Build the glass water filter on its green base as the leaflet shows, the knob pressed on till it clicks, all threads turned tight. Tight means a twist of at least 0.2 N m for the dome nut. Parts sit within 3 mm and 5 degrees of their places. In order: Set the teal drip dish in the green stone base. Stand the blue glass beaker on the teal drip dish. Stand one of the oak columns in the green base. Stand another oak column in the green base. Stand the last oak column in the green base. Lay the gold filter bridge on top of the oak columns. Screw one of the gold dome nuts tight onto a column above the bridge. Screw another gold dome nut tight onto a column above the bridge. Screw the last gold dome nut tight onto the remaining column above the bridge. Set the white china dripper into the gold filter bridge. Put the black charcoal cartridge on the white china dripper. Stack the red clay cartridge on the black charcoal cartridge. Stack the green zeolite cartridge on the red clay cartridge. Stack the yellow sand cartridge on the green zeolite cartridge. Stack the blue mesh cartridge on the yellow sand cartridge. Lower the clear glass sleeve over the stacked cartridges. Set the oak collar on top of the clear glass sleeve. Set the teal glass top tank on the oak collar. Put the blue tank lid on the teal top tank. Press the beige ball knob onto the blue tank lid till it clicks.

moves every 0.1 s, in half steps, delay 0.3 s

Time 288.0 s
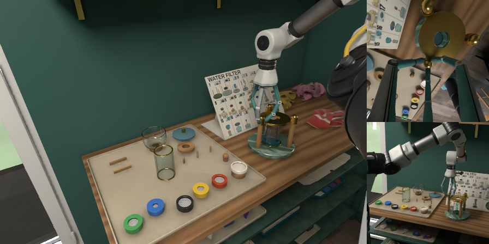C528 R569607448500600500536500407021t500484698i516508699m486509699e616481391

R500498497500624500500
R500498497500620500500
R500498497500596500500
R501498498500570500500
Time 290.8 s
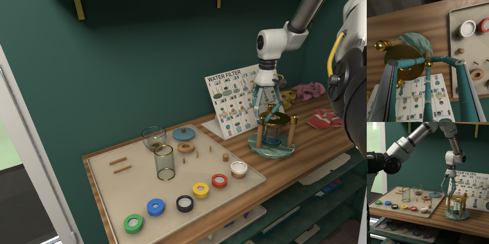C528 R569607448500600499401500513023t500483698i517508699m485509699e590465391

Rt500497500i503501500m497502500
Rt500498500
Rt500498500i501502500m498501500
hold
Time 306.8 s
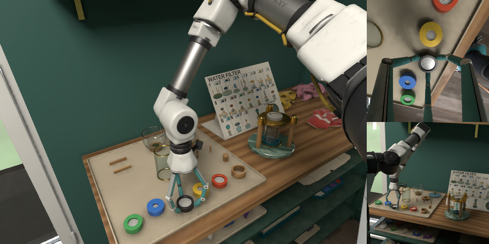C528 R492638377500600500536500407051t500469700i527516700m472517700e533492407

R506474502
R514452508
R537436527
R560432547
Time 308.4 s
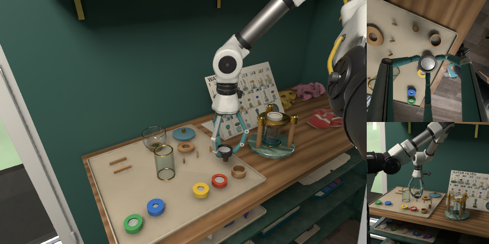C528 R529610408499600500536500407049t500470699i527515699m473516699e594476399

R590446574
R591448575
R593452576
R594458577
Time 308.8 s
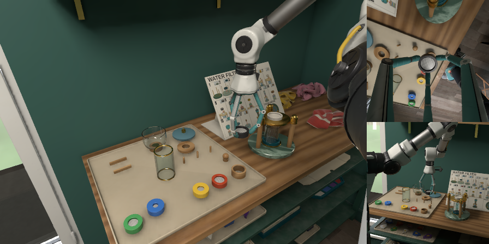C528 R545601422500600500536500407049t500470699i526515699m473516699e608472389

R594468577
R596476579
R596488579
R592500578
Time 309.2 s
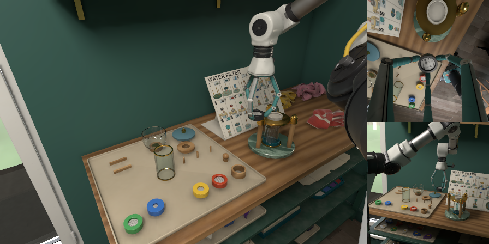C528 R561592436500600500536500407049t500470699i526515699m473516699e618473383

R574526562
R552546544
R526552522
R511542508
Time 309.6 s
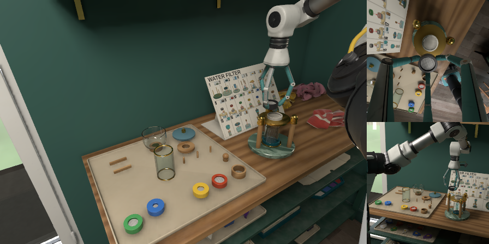C528 R578590450499600500536500407049t500470699i526515699m473516699e623477382

R503524500
R500510497m515492496
hold
hold
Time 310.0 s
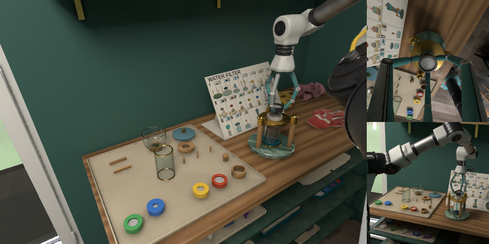C528 R585598456500600500536500407049t500470699i526515699m473516699e624483385

hold
hold
hold
hold
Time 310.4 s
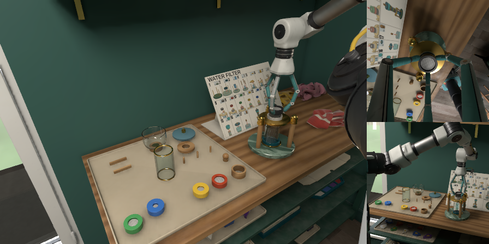C528 R585600456500600500536500407049t500470699i526515699m473516699e624483386

hold
R497498498
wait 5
R498500499
R498504499
R498508499
R500508497
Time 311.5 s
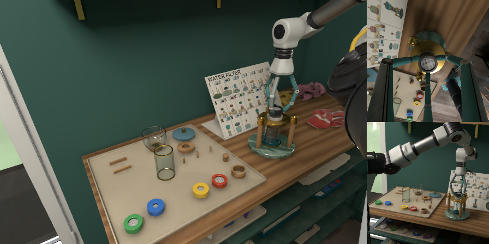C528 R585600456500600500536500407049t500470699i526515699m473516699e624483386

R500508497
R500508497
R500508497
hold
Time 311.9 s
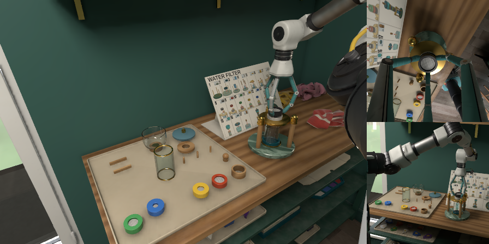C528 R585602456500600500536500407049t500470699i526515699m473516699e624484387

hold
hold
Rt500505499i493496499m508496498
Rt500501500i500500501m500500501
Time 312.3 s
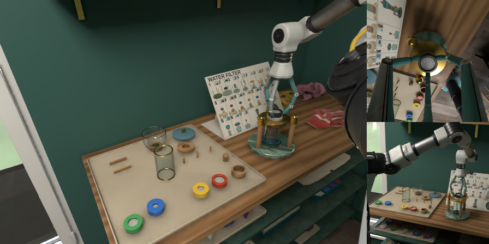C528 R585603456500600500536500407049t500470699i526515699m473516699e624484387

Rt500499500i501501500m499500500
Rt500498500i501501500m499501500
Rt500498500i502501499m498501499
Rt500497500m498501500
Rt500494500i505503500m495502500
Rm496502500
Rt500496500
hold
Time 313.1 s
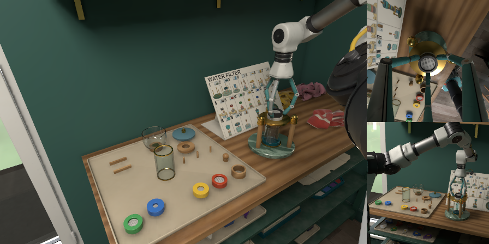C528 R585603456500600500536500407056t500466699i529517699m470518699e624484387

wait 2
R498472499t500499500i501500500
R496448495
R481432481500496500500e504482485
R461436461500494500500e499480484
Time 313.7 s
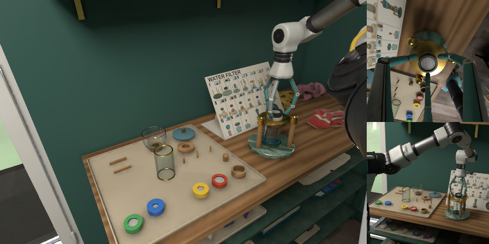C528 R585603456500600500536500407065t500461699i533519699m466520699e624484387

R437458444500492500500
R418482426500492500500
R406500415500492500500
R403510413498492499500
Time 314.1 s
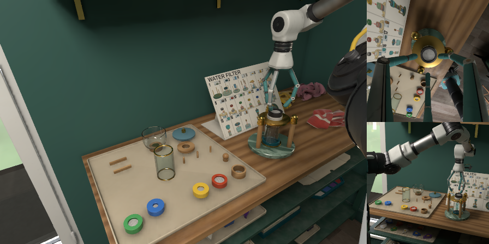C528 R581593453500600500538500408066t500461699i534519699m466520699e624480384

R403520413499492502500
R404526414499490502500
R407534414499490502500
R409540415499492502500
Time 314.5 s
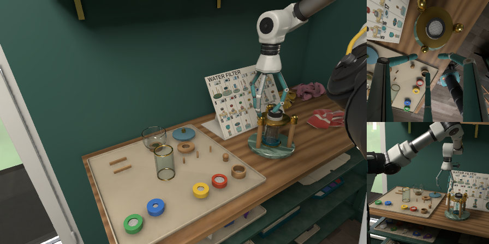C528 R565593438501600501543500410066t500461699i534519699m466520699e620475382

R409548418500492500500
R412552420500492500500e442526559
R416558423500490500500
R419564425499490502500
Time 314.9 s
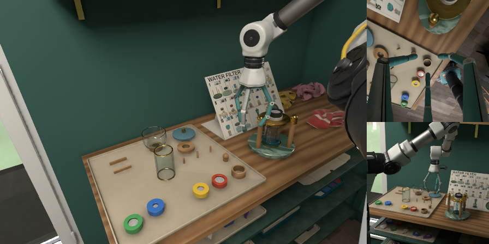C528 R549600424500600500548500412066t500461699i534519699m466520699e613473387

R422572427499492502500
R425576430499492502500
R438576442499492502500
R453570455
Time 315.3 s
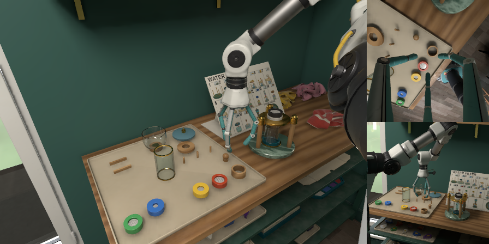C528 R534611411501600500553500415066t500461699i534519699m466520699e601477398

R473558473502496501500
R488544486502496501500
R498526493
hold
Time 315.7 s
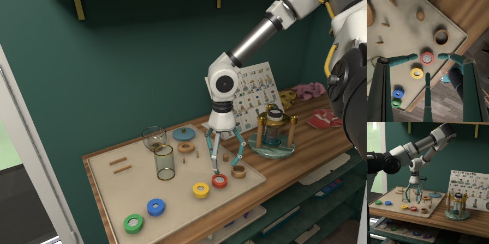C528 R523624401501600500556499417066t500461699i534519699m466520699e589490409

R501502496
hold
hold
hold
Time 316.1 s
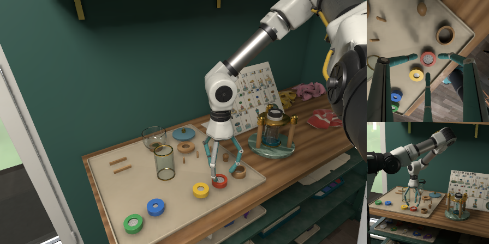C528 R522629401500600500558500418066t500461699i534519699m466520699e587496412

hold
hold
hold
R502498497
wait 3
R502520497
R502540497t500502500i498499500m502499500
R502550497t500504500i496498500m504498500
R498542499t500504500i496498500
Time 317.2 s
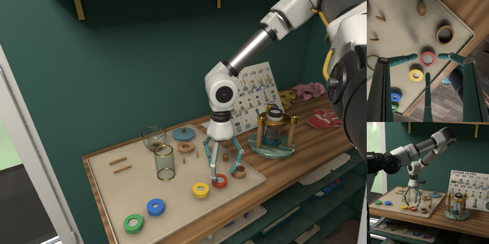C528 R522629400500600500558500418066t500461699i534519699m466520699e587496412

R500526497t500504500i496498500m504498500
Rt500504500i496498500m504497500
Rt500504500i496498500m504497500
Rt500504500i496497500m504497500
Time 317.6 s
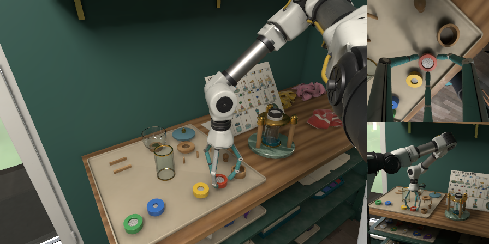C528 R522637400500600500558500418058t500464699i530517699m469518699e586503415

Rt500500501i499500500m500501500
Rt500504500i494497499m506497499
Rt500508498i489494497m511494497
R503496500t500512497i485491496m515491496
R512478507
R522456517t500510497
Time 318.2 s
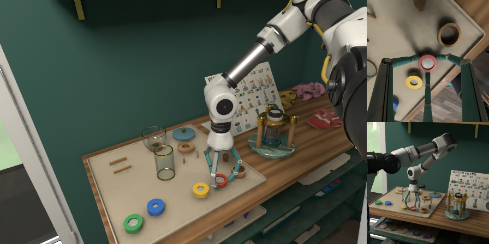C528 R522638400500600500558500418051t500468700i527516700m472516700e586505415

R536430529
R547412537t500509498
R555402546
R560398550
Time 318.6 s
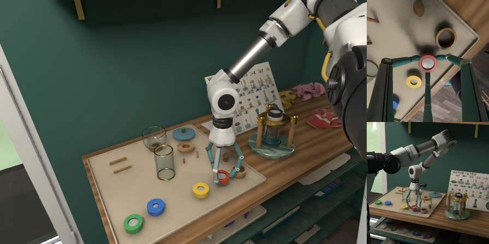C528 R525634402500600500558500418049t500470699i527515699m473515699e586500414

R564402552
R566406556
R570414560
R575418563
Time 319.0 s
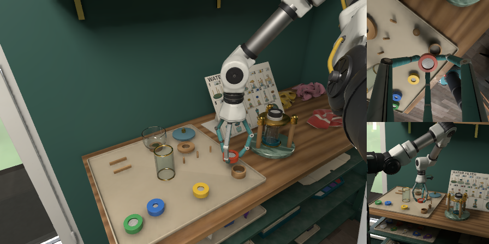C528 R534617411500600500558500418049t500469699i527515699m473515699e594481403

R580426567
R585434570
R587444574
R588452575
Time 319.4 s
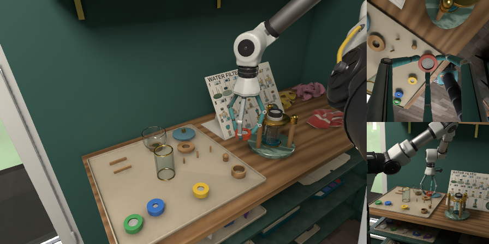C528 R547602422500600500558500418049t500469699i527515699m473515699e607473391

R592460578
R593468579
R592476581
R589486578
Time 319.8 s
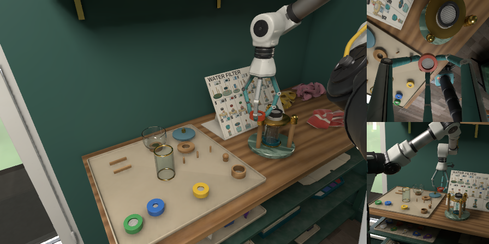C528 R562593435500600500558500418049t500469699i527515699m473515699e618473383

R577502567
R562516554
R537528530
R518530513
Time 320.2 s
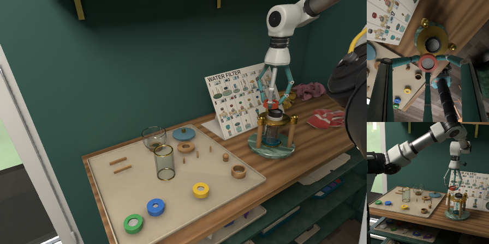C528 R578590450500600500558500418049t500469699i527515699m473515699e623477381

R503520502
R500510497
hold
Ri485492496m514493496
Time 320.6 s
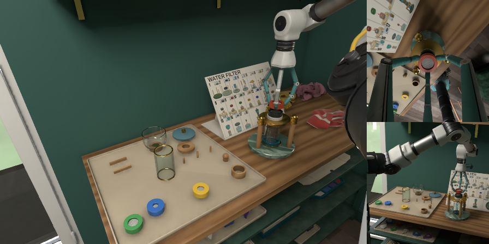C528 R585594456500600500558500418049t500469699i527515699m473515699e625481384

hold
R498496499
hold
hold
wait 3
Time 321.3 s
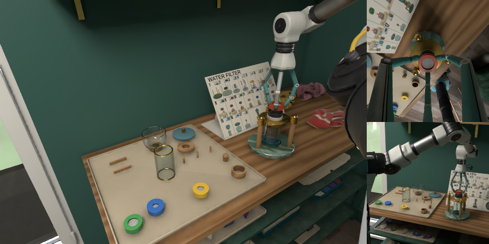C528 R585595456500600500558500418049t500469699i527515699m473515699e624481384

hold
R497498498
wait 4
R500498497
R498500499
R498504499
R498506499
R501508498
R500508497
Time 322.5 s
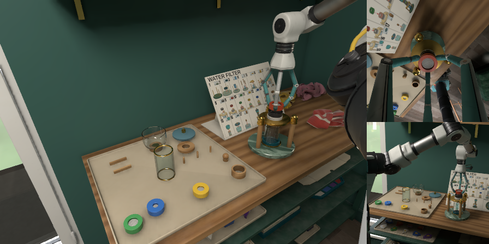C528 R585596456500600500558500418049t500469699i527515699m473515699e624482384

R500508497
R500508497
hold
hold
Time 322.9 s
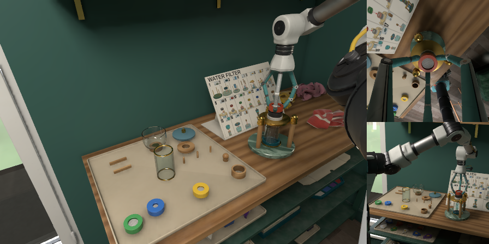C528 R585597456500600500558500418049t500469699i527515699m473515699e624482385

hold
Rt500507499i489494497m511495498
Rt500502499i496498499m504498499
Rt500499500i501500500m499500500
Rt500499500i501501500m499501500
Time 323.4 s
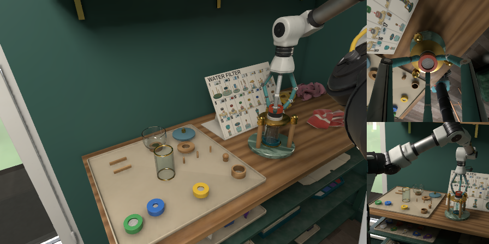C528 R585599456500600500558500418049t500469699i527515699m473515699e624483386

Rt500498500i501501500m498501500
Rt500498500i502501500m498501500
Rt500495500i505503500m495503500
Ri505503500
hold
Rt500498500
hold
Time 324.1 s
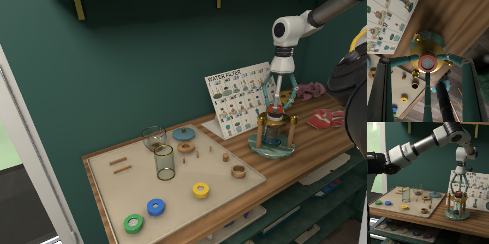C528 R585599456500600500558500418060t500464699i531518699m469518699e624483386

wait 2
R498472496t500499501m499501500
R495448494
R477432481
R455436464
R426458445e486480495
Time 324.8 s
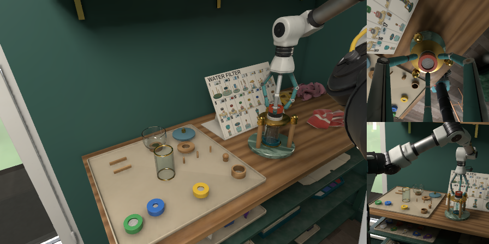C528 R585598456500600500558500418065t500461699i533519699m467519699e624482385

R407482431e482484504
R396500423e473486513
R392508420499498502500
R392514417
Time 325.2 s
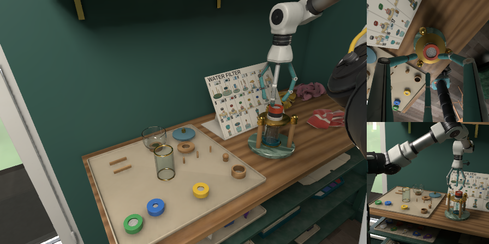C528 R578588451500600500558500418066t500460700i533519699m466520699e623476381

R394518419
R395522420
R395526420
R395528420
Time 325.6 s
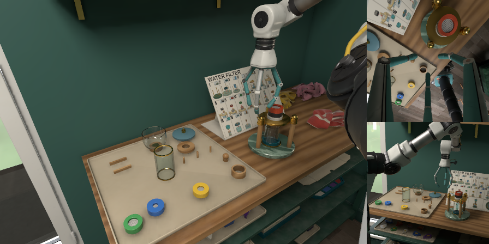C528 R560589438500600500558500419066t500460700i533519699m466520699e618473383

R395528420500498500500
R395528420
R395528420
R395528420
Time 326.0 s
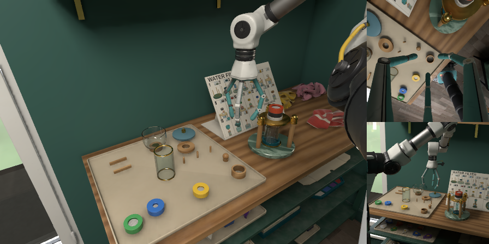C528 R541593424500600500558500419066t500460700i533519699m466520699e607471389

R397528421
R398528419
R398528419
R395526420e379512522
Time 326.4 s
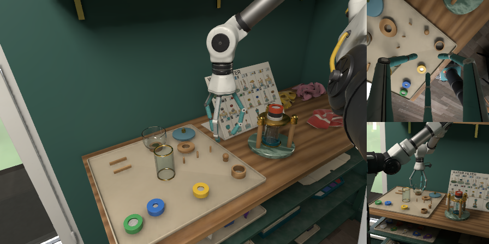C528 R522599410501600500559500419066t500460700i533519699m466520699e592471397

R397526421500498503500e371508509
R397526421e367506498
R396528418e376520500
R396528418e388544509
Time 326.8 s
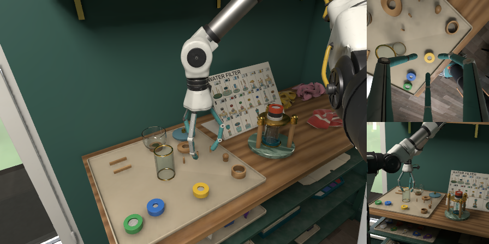C528 R504604397501600500559500419066t500460700i533519699m466520699e571473402

R398528419e401564516
R398528422499498502500e406574515
R398528422e402566502
R398532422e397562488
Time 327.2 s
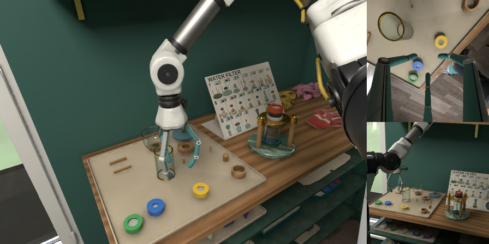C528 R485609383501600501560500420066t500460700i533519699m466520699e546475401

R403536423e398556479
R423552436
R447562454
R472560474
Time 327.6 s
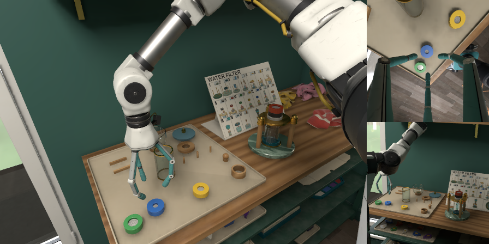C528 R467615370501600501560500420066t500460700i533519699m466520699e527486401

R488546489
R498528496
hold
hold
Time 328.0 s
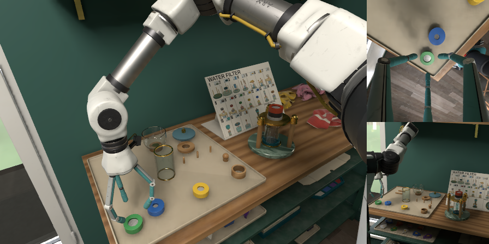C528 R455625361501600501561500420066t500460700i533519699m466520699e512493396

hold
hold
hold
hold
R504498498
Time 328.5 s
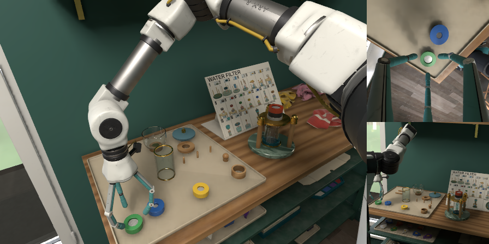C528 R455629361500600500561500420066t500460700i533519699m466520699e510495395

hold
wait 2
R502518497
R501540496t500503500i498499500m502499500
R502550497t500505500i496498500m504498500
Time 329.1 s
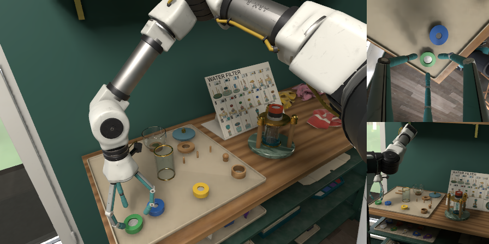C528 R455629361500600500561500420066t500460700i533519699m466520699e511495395

R501542498t500506500
R502526497t500506500i496498500m504498500
R502510497t500506500i496497500m504498500
Rt500506500i496497500m504498500
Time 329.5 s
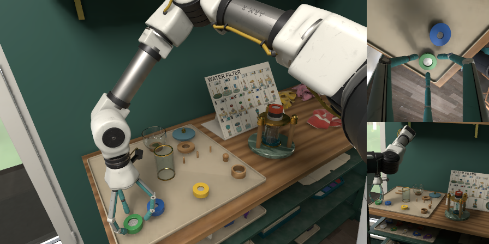C528 R455636360500600500561500420060t500464700i531518699m468518699e508498394

Rt500501500i496497500m499500500
R501498498t500503499i497498499m503498499
Rt500508498i491495498m508494498
Rt500512497i487493497m515491497
R501494498t500512497i486492496m515491497
R509472502
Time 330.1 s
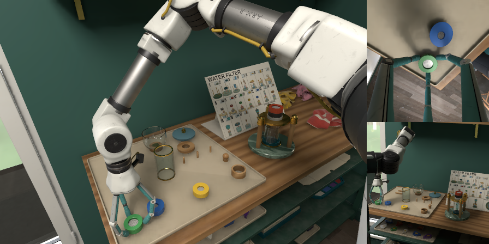C528 R455638360500600500561500420052t500469700i527516700m471518699e506500394

R520448510e542478524
R547436530
R574436552
R594442567
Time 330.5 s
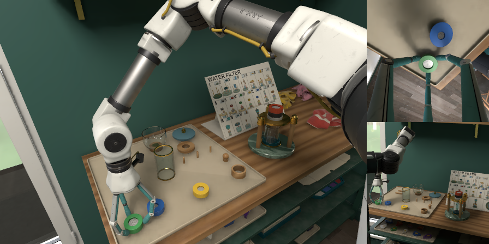C528 R455637361500600500561500420049t500471699i526516699m472517699e507500394

R604446575
R607450574
R607452574
R605454573e672520550
